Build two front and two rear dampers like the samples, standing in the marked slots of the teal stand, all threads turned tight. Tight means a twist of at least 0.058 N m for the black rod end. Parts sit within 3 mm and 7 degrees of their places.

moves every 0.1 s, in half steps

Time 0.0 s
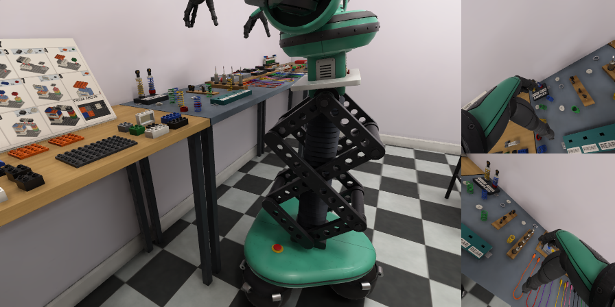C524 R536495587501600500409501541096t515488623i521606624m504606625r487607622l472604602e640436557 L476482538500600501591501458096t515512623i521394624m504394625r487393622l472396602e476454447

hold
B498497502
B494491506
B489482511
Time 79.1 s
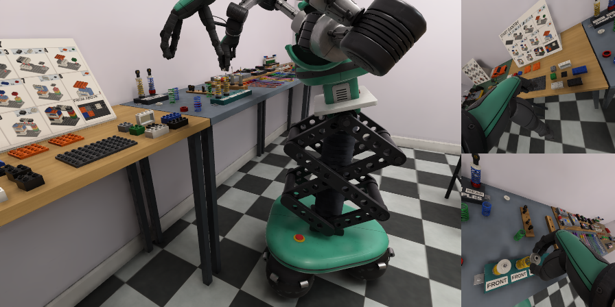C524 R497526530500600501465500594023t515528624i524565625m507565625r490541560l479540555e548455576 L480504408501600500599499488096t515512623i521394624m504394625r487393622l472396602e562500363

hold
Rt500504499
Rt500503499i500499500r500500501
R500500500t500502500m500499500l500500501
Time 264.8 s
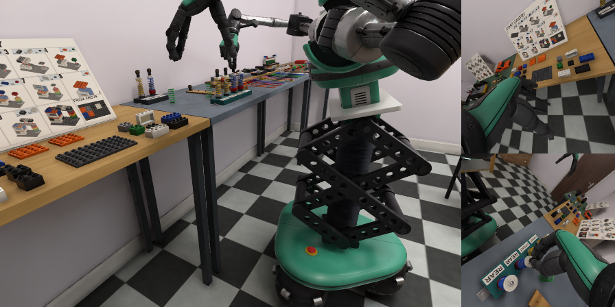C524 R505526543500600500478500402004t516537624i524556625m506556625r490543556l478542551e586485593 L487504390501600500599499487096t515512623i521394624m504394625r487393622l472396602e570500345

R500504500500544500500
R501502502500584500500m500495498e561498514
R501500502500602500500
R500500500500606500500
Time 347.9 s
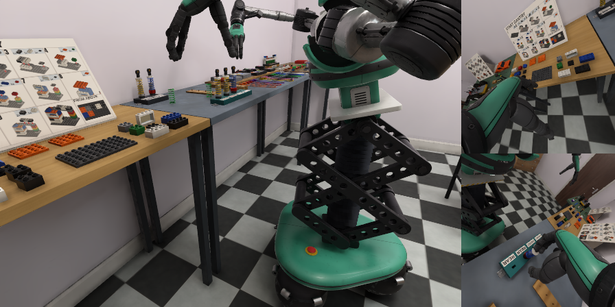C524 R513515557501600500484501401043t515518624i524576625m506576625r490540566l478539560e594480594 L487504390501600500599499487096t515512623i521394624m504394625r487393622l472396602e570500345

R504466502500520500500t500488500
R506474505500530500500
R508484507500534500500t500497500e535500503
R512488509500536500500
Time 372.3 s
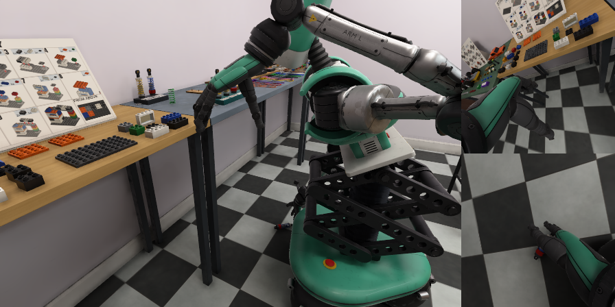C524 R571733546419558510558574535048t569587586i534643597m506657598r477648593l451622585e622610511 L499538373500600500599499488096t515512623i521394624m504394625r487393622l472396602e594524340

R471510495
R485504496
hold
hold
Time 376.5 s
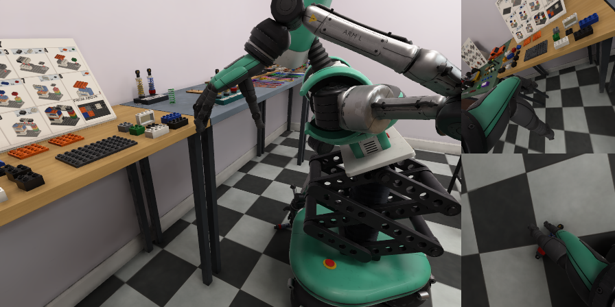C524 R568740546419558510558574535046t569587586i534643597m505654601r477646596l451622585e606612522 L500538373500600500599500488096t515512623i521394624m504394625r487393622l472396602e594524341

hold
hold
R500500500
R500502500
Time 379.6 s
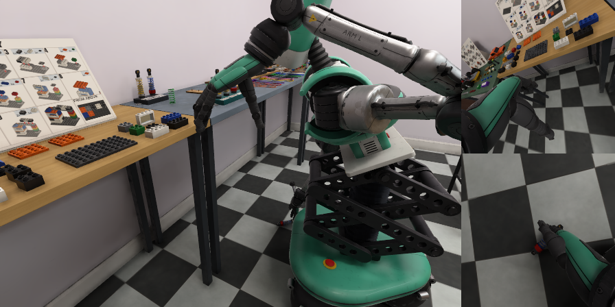C524 R572738549426566512565566537029t555604574i526640601m505654602r482645598l461620589e615611523 L499538373501600500599499488096t515512623i521394624m504394625r487393622l472396602e594524341

R510494507500500493500m495500500
R508494507501500494500
R508494507501500494500
R508496504501500494500m495500499
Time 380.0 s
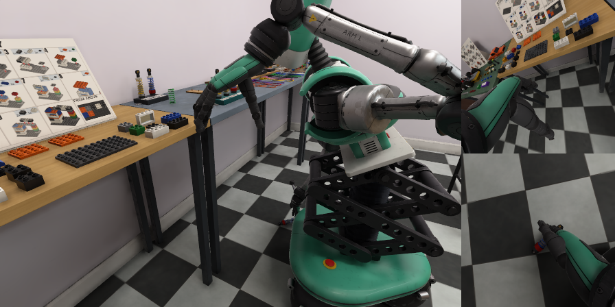C524 R574737550429569512568563538029t555604574i526640601m505654601r482645598l461620588e618610525 L499538373501600500599499488096t515512623i521394624m504394625r487393622l472396602e594524341

Rm495499500r505500499
hold
R500498500
Rm495499501
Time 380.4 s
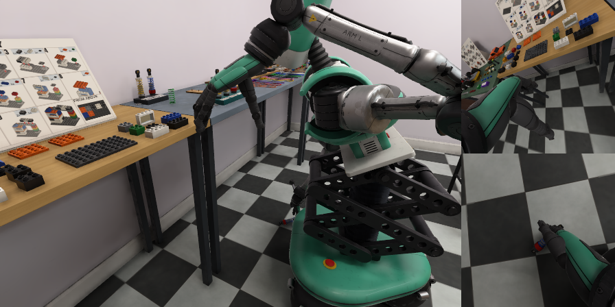C524 R575737551430570512569562538028t555604574i526641601m505654601r482645597l461621588e618610526 L499538373501600500599499488096t515512623i521394624m504394625r487393622l472396602e594524340

Rr505501499
Rm495498502
hold
Rm495498502r505501500
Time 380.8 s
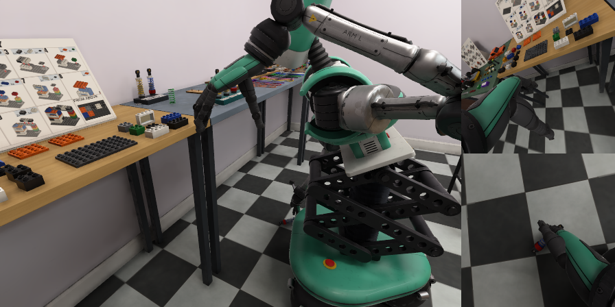C524 R575736551430570512569562538028t555604574i526641601m505653602r482645597l461621588e618610526 L499538373501600500599499488096t515512623i521394624m504394625r487393622l472396602e594524340

R503498500502500499500m495499501
R504498502502500496500r506500501
R508496504501500494500r506500500
R511492504501500492500r506501499
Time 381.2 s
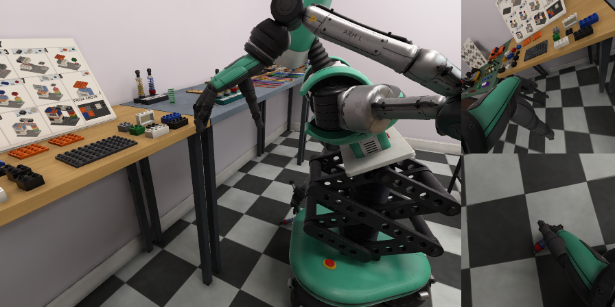C524 R576736551432572513570560538028t555604574i526641601m505653602r482645598l461621588e619609526 L499538373501600500599499488096t515512623i521394624m504394625r487393622l472396602e594524340

R515492504503500490500r506500500
R514492505503500490500m494500501
R516492505503500490500m494499502r506501499
R515492504503500490500m494499501r506501498
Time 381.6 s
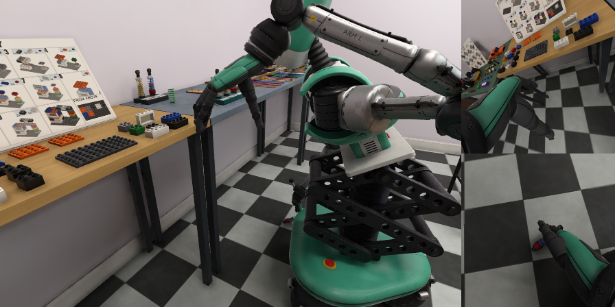C524 R579735552437576514574554539028t555604574i526641601m505654602r482645598l461621588e622608528 L499538373501600500599499488096t515512623i521394624m504394625r487393622l472396602e594524340

R515492504503500490500m494499501
R515492504503500490500
R515494504501500492500r506502497
R515496504500500490500m494500500r506502496l500499500
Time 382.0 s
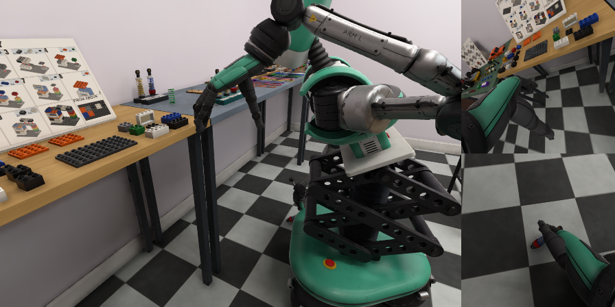C524 R583733553442580515578548540028t555604574i526641601m505653603r482643600l461621588e623607529 L499538373501600500599499488096t515512623i521394624m504394625r487393622l472396602e594524340

R515498504503500490500r506503495e504500495
R515498504503500490500m494499500r506503495e503502488
R517500502503500490500m494500499r506503494l499504495e502502486
R515500504503500490500m494499500r506504492e500502490
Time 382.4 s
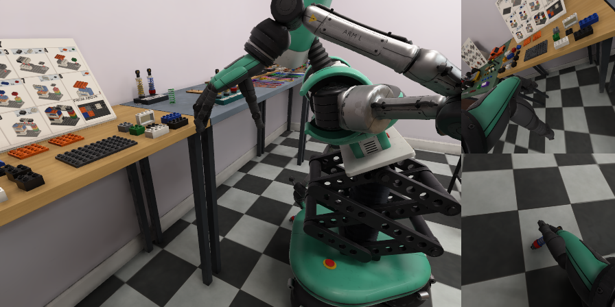C524 R586733554448584516581542541028t555604574i526641601m505652604r482642601l461618591e624607528 L500537373500600500599500488096t515512623i521394624m504394625r487393622l472396602e595524340

R517502502503500490500m493501498r506506491e500504490
R515502504503500490500m493501497r506506490e499504488
R516500505502502489500m493502496r506503493e497502490
R515500504501500492500m494503495r507500497e497502490
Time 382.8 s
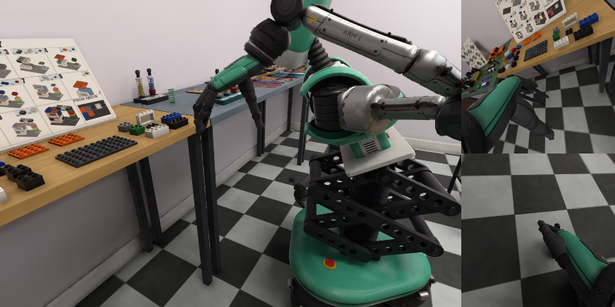C524 R590734554454587518584536541027t555604574i526641600m503650607r483649590l461620589e624608525 L499538373501600500599499488096t515512623i521394624m504394625r487393622l472396602e594525341

R511500502502500493500m495503494r506499500e497502490
R510500500501500494500m496504492r505499503e499504488
R504500502m497506491r504498504
Rm497506490r504496507
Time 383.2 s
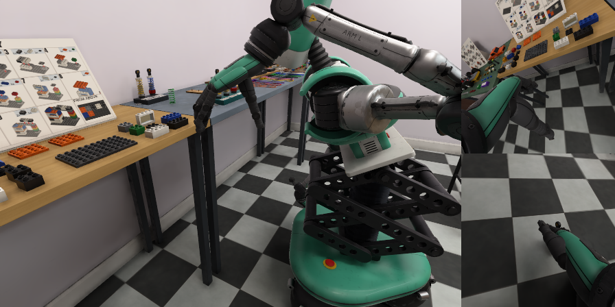C524 R592734555457589518585532541026t555604574i526641600m503649606r483652586l461620588e624608523 L499538373501600500599499488096t515512623i521394624m504394625r487393622l472396602e595524340

Rm497508488r504494509
Rr505492511
Rm495508488r505494509
Rm495504495r505495507
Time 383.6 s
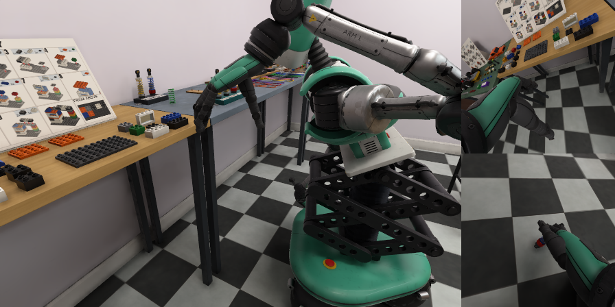C524 R592734555457589518585532541030t555604574i526641600m505656596r482646594l461621588e623608523 L499538373501600500599499488096t515512623i521394624m504394625r487393622l472396602e595524340

Rm495502499r505497504
Rm496499503r504499502
Rm496498504
Rm497497504
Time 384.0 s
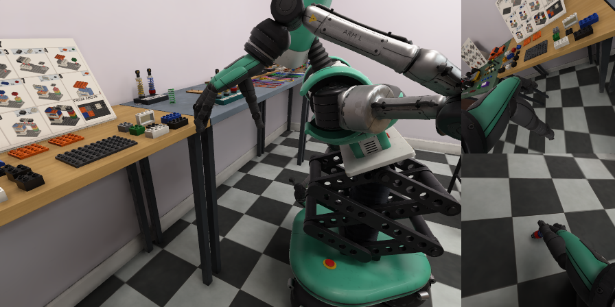C524 R592734555457589518585532541031t555604574i526641600m503659594r483643599l461621588e623608523 L499538373501600500599499488096t515512623i521394624m504394625r487393622l472396602e595524340

Rm497495506
Rm497495506
Rm497495507r503502498
Rm498496506
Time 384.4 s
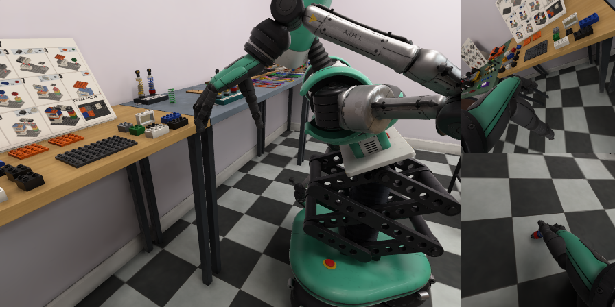C524 R592734555458589518585532541030t555604574i526641600m503657596r483642601l461621588e623608523 L499538373501600500599499488096t515512623i521394624m504394625r487393622l472396602e595524340

hold
Rm498496506r502503497
Rm497496506r502503496
hold
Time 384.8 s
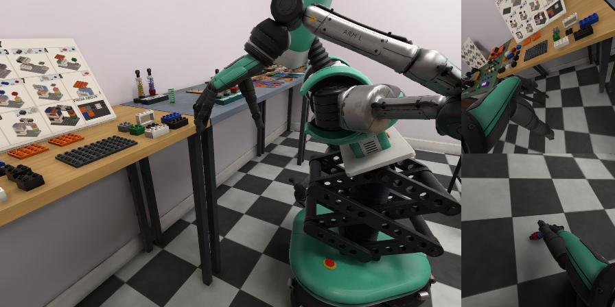C524 R592734555457589518585532541030t555604574i526641600m504656599r483642601l461621588e623608523 L499538373501600500599499488096t515512623i521394624m504394625r487393622l472396602e595524340

Rm497495506r502503496
Rm497494506r502505494
Rm497494506
Rm497497503
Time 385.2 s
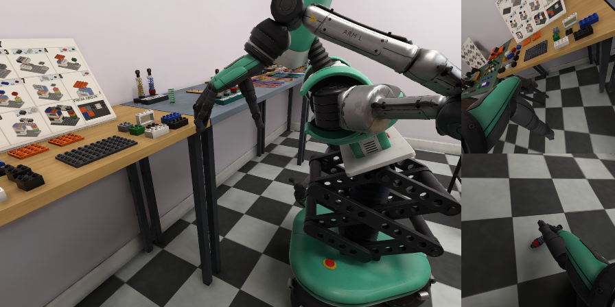C524 R592734555457589518585532541028t555604574i526641600m505652604r482644598l461621588e623608523 L499538373501600500599499488096t515512623i521394624m504394625r487393622l472396602e595524340

Ri500500499m497499500
Rr503502498
Ri500500499m497501498r502502498l500499500
Ri501504495m498502498
